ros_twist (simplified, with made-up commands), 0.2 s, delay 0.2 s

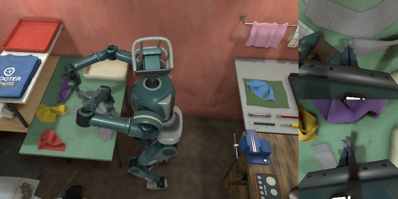R 585 -210 882, 0 0 -100, -7 -100 0, 3. L 324 -47 882, 1 -1 -100, 52 -86 1, 3. Base. Camera -42 918 2274, 6 -61 -79, -100 -8 -1

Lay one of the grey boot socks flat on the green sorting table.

right_twist: {linear: {x: -0.025, y: 0.103, z: -0.008}, angular: {x: 0.00, y: -0.02, z: -0.02}}
right_gripper: {position: 0.000}
left_twist: {linear: {x: -0.019, y: 0.119, z: -0.006}, angular: {x: 0.03, y: 0.00, z: -0.02}}
left_gripper: {position: 0.000}
cmd_vel: {linear: {x: 0.000, y: 0.000}, angular: {z: 0.00}}
